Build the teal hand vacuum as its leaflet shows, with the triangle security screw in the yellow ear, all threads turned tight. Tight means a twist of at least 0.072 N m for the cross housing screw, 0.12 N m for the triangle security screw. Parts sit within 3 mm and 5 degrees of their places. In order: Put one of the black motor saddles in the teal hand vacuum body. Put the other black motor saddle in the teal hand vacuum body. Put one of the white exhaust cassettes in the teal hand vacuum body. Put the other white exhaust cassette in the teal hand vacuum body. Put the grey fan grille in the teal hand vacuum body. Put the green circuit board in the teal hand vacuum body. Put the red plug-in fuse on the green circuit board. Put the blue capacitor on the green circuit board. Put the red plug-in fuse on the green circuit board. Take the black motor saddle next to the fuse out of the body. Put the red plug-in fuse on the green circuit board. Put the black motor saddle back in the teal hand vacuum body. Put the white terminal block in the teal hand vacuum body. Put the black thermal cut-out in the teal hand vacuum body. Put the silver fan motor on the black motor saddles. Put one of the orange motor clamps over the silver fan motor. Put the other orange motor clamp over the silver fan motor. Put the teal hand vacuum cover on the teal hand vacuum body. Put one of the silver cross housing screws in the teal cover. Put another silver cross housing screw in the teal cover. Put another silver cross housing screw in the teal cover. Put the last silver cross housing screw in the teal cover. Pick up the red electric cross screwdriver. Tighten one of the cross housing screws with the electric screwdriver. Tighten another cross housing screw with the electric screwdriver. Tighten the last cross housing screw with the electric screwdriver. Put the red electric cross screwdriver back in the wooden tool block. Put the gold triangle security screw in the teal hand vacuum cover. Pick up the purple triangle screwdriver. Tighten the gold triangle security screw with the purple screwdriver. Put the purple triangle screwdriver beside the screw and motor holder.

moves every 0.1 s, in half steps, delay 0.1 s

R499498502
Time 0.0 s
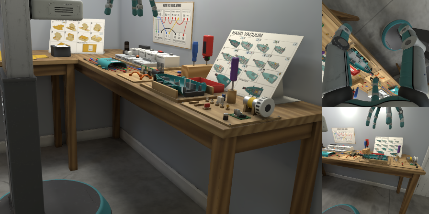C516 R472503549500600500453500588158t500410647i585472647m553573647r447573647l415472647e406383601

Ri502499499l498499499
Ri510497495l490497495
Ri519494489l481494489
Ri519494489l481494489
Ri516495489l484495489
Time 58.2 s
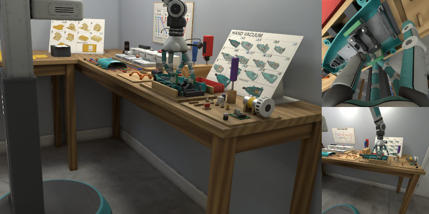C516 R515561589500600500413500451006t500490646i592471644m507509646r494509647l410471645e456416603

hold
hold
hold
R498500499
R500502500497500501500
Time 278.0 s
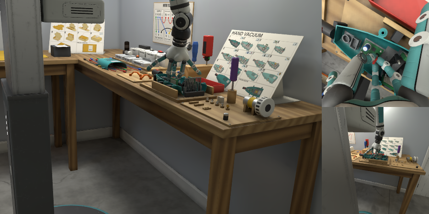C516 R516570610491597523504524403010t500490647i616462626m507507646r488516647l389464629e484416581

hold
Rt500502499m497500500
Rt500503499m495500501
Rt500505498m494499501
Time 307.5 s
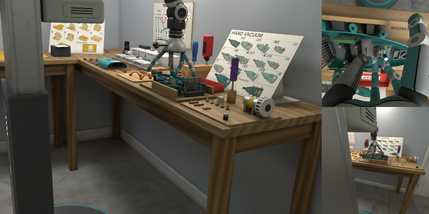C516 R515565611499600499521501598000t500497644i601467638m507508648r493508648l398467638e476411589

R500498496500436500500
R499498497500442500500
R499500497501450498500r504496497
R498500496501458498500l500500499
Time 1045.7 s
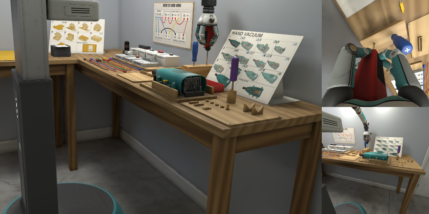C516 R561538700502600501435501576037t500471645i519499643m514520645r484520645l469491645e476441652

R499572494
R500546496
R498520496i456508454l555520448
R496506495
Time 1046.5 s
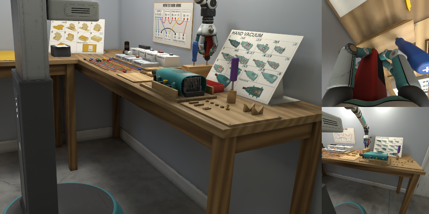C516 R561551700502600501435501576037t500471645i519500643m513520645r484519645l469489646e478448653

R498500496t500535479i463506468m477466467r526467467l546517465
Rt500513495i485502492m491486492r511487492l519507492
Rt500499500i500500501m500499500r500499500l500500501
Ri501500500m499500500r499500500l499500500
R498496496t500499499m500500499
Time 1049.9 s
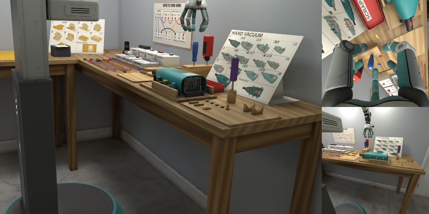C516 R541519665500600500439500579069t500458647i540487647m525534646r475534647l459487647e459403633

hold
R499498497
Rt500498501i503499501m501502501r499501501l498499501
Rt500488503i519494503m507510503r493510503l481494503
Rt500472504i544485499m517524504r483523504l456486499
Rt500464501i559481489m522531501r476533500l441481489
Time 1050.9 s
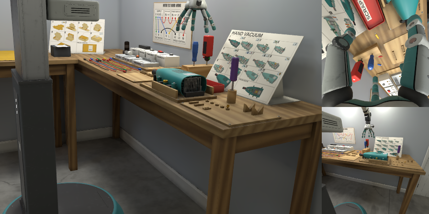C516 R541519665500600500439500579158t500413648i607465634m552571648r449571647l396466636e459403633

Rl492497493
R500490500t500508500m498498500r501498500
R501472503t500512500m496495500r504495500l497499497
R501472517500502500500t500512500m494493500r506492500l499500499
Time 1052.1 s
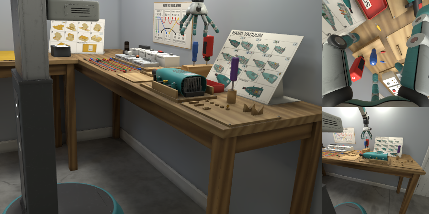C516 R543526678499600500444500583112t500432647i612464630m537550647r464550646l387463629e464411640

Rt500508500m493490500r507490500
Rt500508500m493490500r507490500
Rt500508500m493490497r507490497
Rt500508500m493490493r507490493
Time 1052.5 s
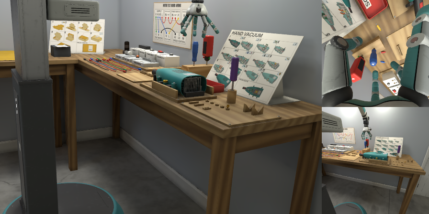C516 R543527678499600500444500583088t500442647i612464630m529539647r471539647l387463629e464411640

Rt500510500m493491490r507491490 B499498500
Rt500511500m494492489r506492489 B498494500
Rt500511496m494492492r506492492 B496488500
Rt500511492m494492496r506492496 B493482500
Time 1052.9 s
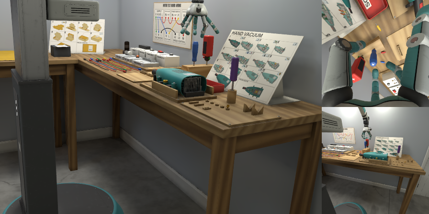C516 R543527677500600500444500583060t500454647i612464630m520527635r480528635l387463629e465411637

Rt500511488m493491498r507491498 B490476500
Rt500511489m494491499r506491499 B488470500
Rt500511493m497495499r503495499 B487465500
Rt500509497m497496500r503496500 B485460500
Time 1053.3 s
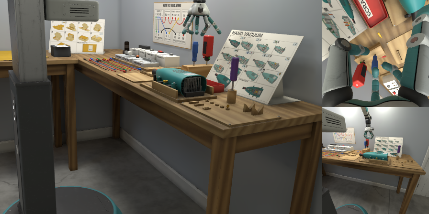C516 R545526664500600500444500583035t500468634i612464630m513518633r487518633l387463629e466411624

Rt500507499m498497500r502497500 B483456500
Rt500505500 B481452499
Rt500505500 B480448499
Rt500505500 B479445500
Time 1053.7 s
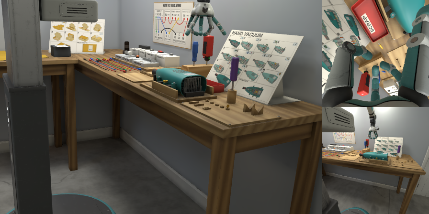C516 R548526643499600500444500583024t500477633i612464630m511515633r489515633l387463629e469411602

Rt500505500 B479443500
Rt500502498i501500499m498498498r502497498l501500501 B478442500
Rt500507495i498501502m495493495r505493495l504501504 B477440500
Rt500501499i501500499m499499499r501499499l500500501 B476439500
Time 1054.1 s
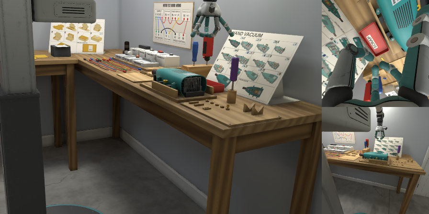C516 R552527616499600500444500583019t500482632i611464631m510513632r490513632l388463629e473411575

Rt500500502i502499498m501502502r499502502l499500499 B476439499
B477440499
B478441500
Rl496499497 B478442500
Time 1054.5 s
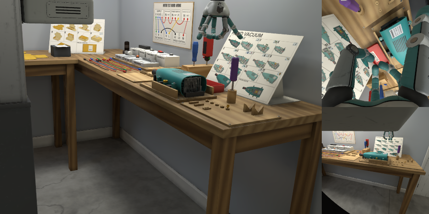C516 R555526587499600500444500583018t500482632i612464630m510514632r490513632l390464632e477411546

R498498499l496499496 B479445500
Rl497499497 B480448500
B481451500
B483455500
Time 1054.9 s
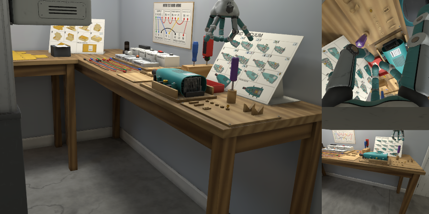C516 R558526562499600500444500583019t500482633i613463629m510514633r490514633l387463629e480411522

B485460500
B486465499
B488470499
B491475500
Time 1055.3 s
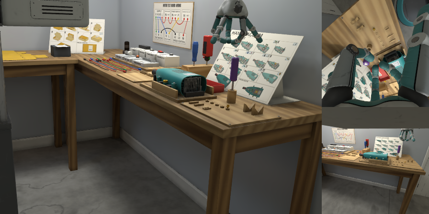C516 R561527544499600500444500583019t500482633i613463629m510514633r490514633l387463629e482411505

B493481500
B495487500
B497492500
hold
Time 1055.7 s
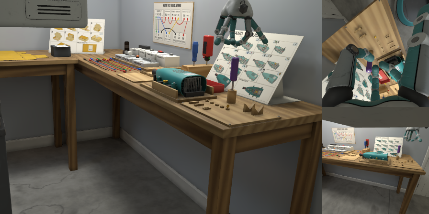C516 R562526536499600500444500583019t500482633i613463629m510514633r490514633l387463629e483411498

hold
hold
hold
hold
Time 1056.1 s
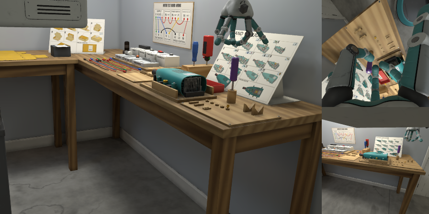C516 R562526536499600500444500583019t500482633i613463629m510514633r490514633l387463629e483411498

hold
R499478497
R499468497
R499504497
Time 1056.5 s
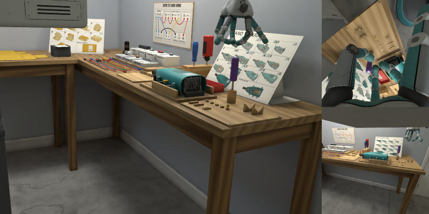C516 R562524536500600500444500583019t500482633i613463629m510514633r490514633l387463629e482410497

R498554496
R499590497
R499602497
R499604497
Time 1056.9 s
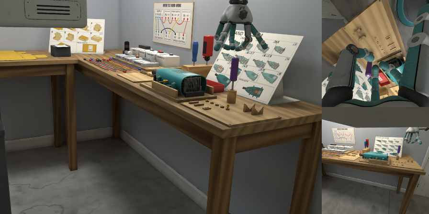C516 R562537535499600500444500583019t500482633i613463629m510514633r490514633l387463629e487418500

R498600496
R498592496501500498500
R498580499
R498566499
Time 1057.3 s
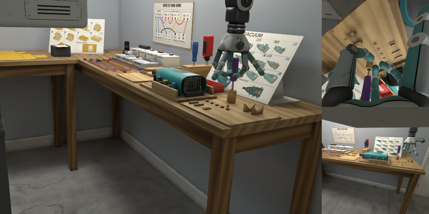C516 R562558535499600500444500583019t500482633i613463629m510514633r490514633l387463629e493430503

R499556497
R499542497
R499530497
R498514499
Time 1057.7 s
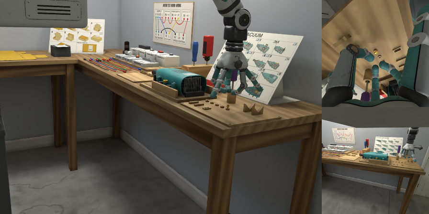C516 R562570535499600500444500583019t500482633i613463629m510514633r490514633l387463629e496437504

hold
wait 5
R498498499
hold
hold
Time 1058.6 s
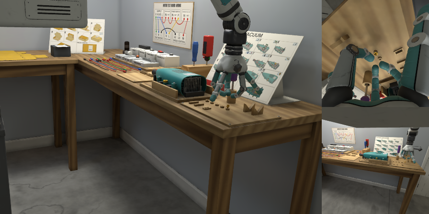C516 R562571536500600500444500583019t500482633i613463629m510514633r490514633l387463629e496437504

hold
R499514497
R498532496
R498538496
R498532499
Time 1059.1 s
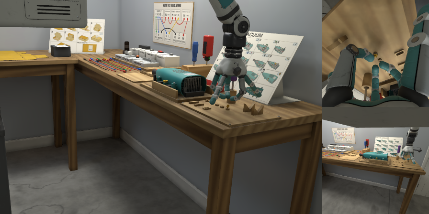C516 R562576535500600500444500583019t500482633i613463629m510514633r490514633l387463629e497441505

R498524499
R497518498
R499508497
hold
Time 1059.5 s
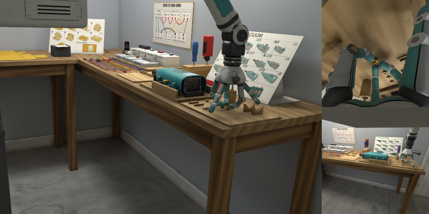C516 R561582535500600500444500583019t500482633i613463629m510514633r490514633l387463629e498444505

hold
hold
Rt500504500m498497500r502497500
Rt500505500m497496500r503496500
Rt500505500m497496500r503496500
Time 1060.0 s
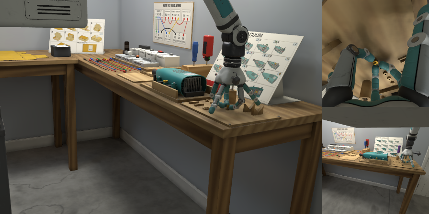C516 R562582535500600500444500583014t500485633i613463629m509512633r491512633l387463629e498444505

Rt500505500m497495500r503496500
Rt500505500m497495500r503496500
Rt500501499m499499499r501499499
Rt500501498i499501501m499499497r501498497l503501503
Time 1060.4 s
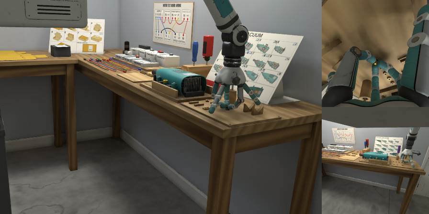C516 R562581535500600500444500583008t500489634i613463629m507509634r493510634l387463629e498444505

Ri497501503l505502505
R498490499i496501503r501499498l506502505
R497470501i497501502m499499499l504501503
R486452508501498498500
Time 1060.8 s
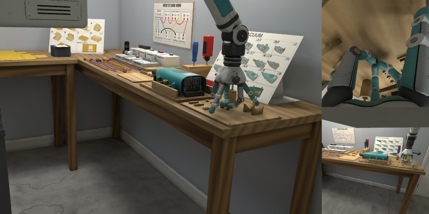C516 R561579536500600500444500583007t500489632i608465633m507509632r493509632l393465634e497442505

R468444518502498497500i496501503l503501502
R448444531501496494500
R432444542502494492500i496501503l503501503
R420444549504494493500
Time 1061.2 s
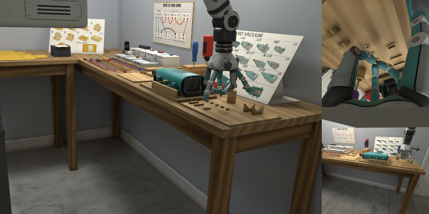C516 R551567542504600502441501581007t500489632i605466636m507509632r493509632l395466636e490428508

R413448554505494491500
R410454558504492490500l500500499
R410458562504492490500l497499498
R411466568505492489500l498499498
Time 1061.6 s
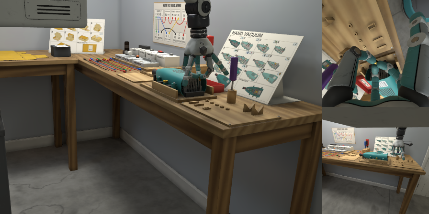C516 R532557556512599505437503578007t500489632i604466636m507509632r493509632l396466636e476414513

R411474572505492489500l501500500
R416486575504492490500l502501501
R427496577505492491500l502501501
R440508574504494493500
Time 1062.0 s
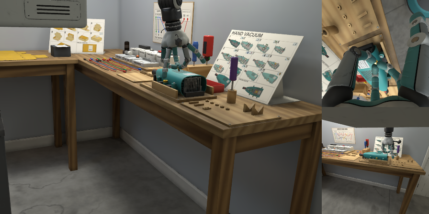C516 R515554573519598509433507574007t500489632i604466636m507509632r493509632l396466636e464410521

R454520568501496494500
R469526558501496494500
R481528550
R490526536504498498500
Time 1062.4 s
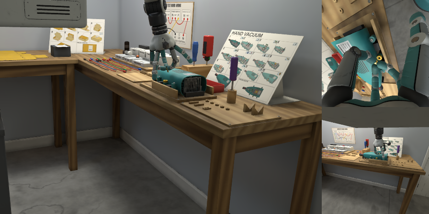C516 R507559586523597510432509572007t500489632i604466636m507509632r493509632l397466636e460416529

R494522525
R498514515501498498500
hold
hold
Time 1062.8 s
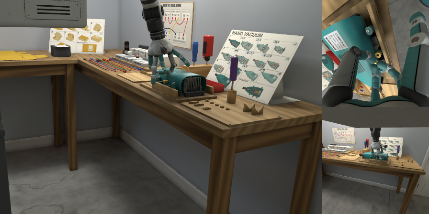C516 R507563591524596511431509572007t500489632i604466636m507509632r493509632l397466636e460420532

hold
hold
R495506497
R491514495
R493514496
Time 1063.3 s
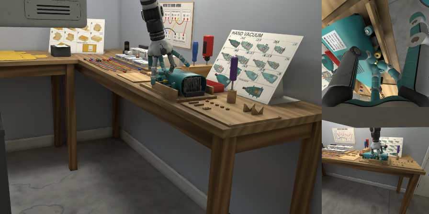C516 R506565590524596511431509572007t500489632i604466636m507509632r493509632l397466636e460421533

R497510498
R499508497
R499506497
R499504497
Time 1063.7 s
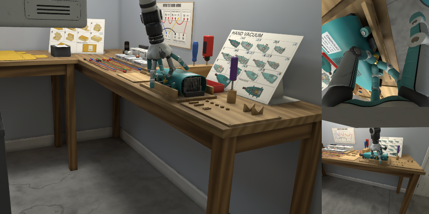C516 R506567590524596511431509572007t500489632i604466636m507509632r493509632l397466636e460422534

R499504497
R499504497
R499504497
hold
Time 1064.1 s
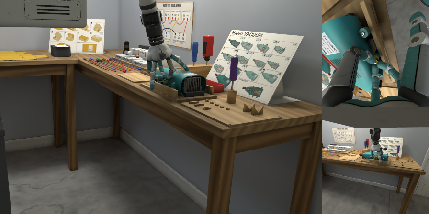C516 R506568590524596511431509572007t500489632i604466636m507509632r493509632l396466636e461423534

R498502496l501500501
hold
hold
hold
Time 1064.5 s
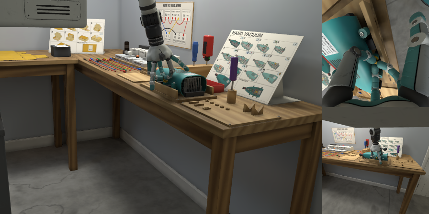C516 R506569590525596511431509572007t500489632i604466636m507509632r493509632l394466635e461423534

R501500498
hold
R502500497
hold
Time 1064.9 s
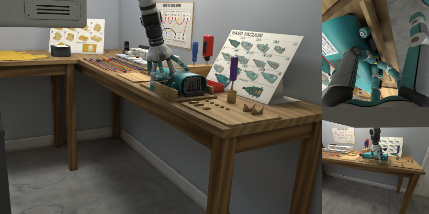C516 R506569590525596512431509572007t500489632i604466636m507509632r493509632l394466635e461423534

R501500498
hold
hold
hold
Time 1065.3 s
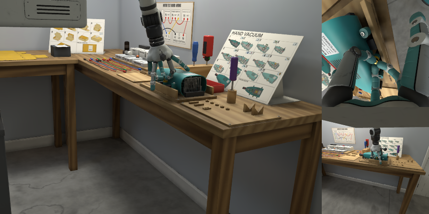C516 R506569591525596512431509572007t500489632i604466636m507509632r493509632l394466635e461424534

Ri501500500l501501501
Rt500498500i504499497m501502500r500501500l499500499
Rt500496501i508498494m502503501r498503501l494498495
R499498497t500495501i508497493m502504501r498504501l493498495
Ri506498495l494498495
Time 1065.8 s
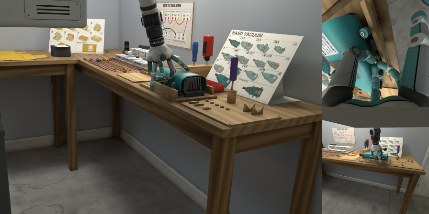C516 R506569591524596511431509572011t500486632i609465633m508511632r492510632l391465632e461424534

hold
R496496495
R491496495
R488496493
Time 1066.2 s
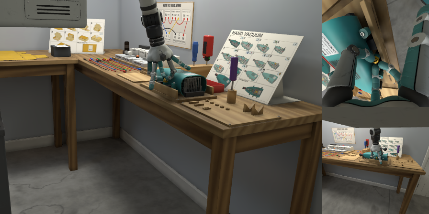C516 R506569590524596511431509572016t500484633i613463629m509513633r491513633l388464630e461423534

R486496492
R486498492
R488500493
R490500494
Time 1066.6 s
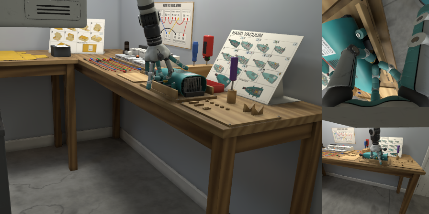C516 R503569589524596511431509572016t500484633i613463629m509513633r491513633l389464631e460422534

hold
hold
hold
Rt500504500m498497500r502497500
Rt500505500m497496500r503496500
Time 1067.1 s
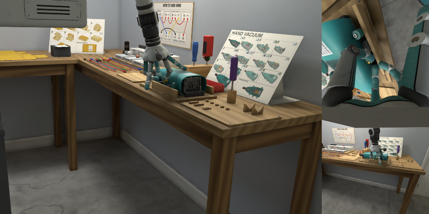C516 R502569589524596511431509572015t500484633i613463629m509513633r491513633l389464631e459422534

Rt500505500m497496500
Rt500506496i499500501m496495496r503495496l500500499
Rt500501500i500500499m499499500r501499500l499499498
Rl497499497
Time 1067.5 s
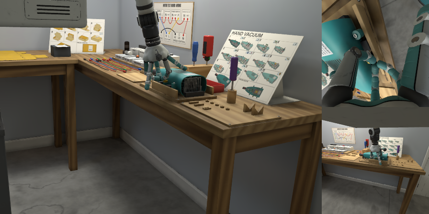C516 R502569589524596511431509572004t500491631i612463630m507508632r493508632l391465632e459422534

Rl498499498
R502500497m499500500r501500500
R504500498i502499498l496499497
R503500499i502499498
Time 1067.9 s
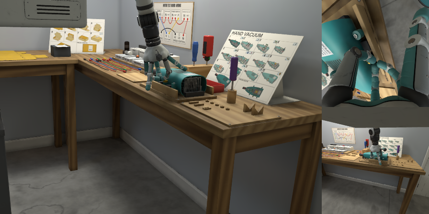C516 R503569589524596511431509572006t500489633i609465633m507509633r493509633l390464632e460422534

R503498499l497499497
Ri504499496
R501496498
R501498498
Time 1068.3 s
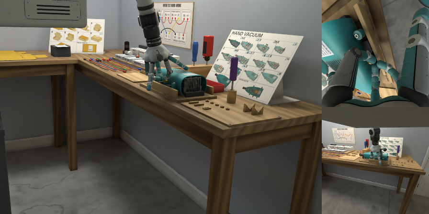C516 R503569589524596511431509572006t500489633i609464633m507509633r493509633l387463629e460423534

R503498499
hold
R501498498
R501498498
